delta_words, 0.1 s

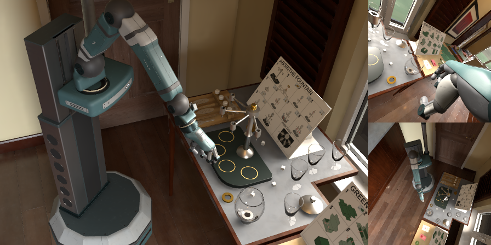R 109 1139 1054, 0 100 0, 78 0 -62, 35, tips 15 13 110, 15 81 111, 6 44 74. Base. Camera 1415, 2 67 74, 100 -4 0

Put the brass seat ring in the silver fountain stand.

R right 26 down 56 away 21 ccw 3 open 1t500500500i500500500m500500500
